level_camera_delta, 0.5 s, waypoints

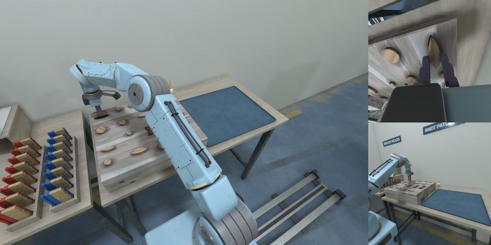R -389 493 562, -9 100 -2, -41 -2 91, 20. Base. Camera 630, 0 71 71, 100 0 0

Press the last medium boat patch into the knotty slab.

R502512500500499502480 B500500500
